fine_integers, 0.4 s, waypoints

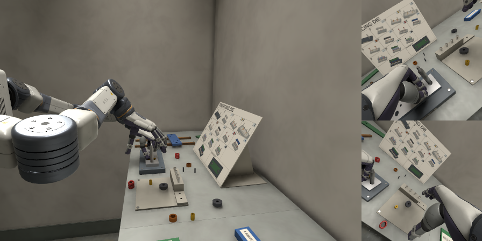R 559 16 945, 1 0 -100, 100 9 1, 96, tips 15 -12 123, 21 106 124, 4 106 125, -13 107 122, -28 104 102. L 578 235 832, 1 -20 -98, -98 17 -5, 0, tips 14 -35 125, 17 -47 124, 6 -44 63, -10 -43 56, -22 -42 51. Base. Camera 555 -724 1209, 16 96 -22, 99 -17 0
55912,1562,94535,21191,23087,110,9600,1500,-1208,12305,2111,10568,12423,396,10635,12531,-1254,10673,12161,-2814,10440,10220,57776,23460,83177,19358,-23103,2438,0,1439,-3530,12502,1745,-4659,12412,648,-4449,6287,-1034,-4293,5575,-2196,-4219,5061,0,0,0

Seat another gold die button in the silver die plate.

56418,1732,94216,21213,23111,18,9600,1492,-1200,12307,2112,10562,12425,393,10631,12533,-1256,10666,12164,-2814,10435,10224,57290,24858,81246,19395,-23020,2318,0,1590,-4812,12170,1844,-4274,12217,648,-4449,6387,-1037,-4248,5733,-2098,-4123,5158,1,-4,-1
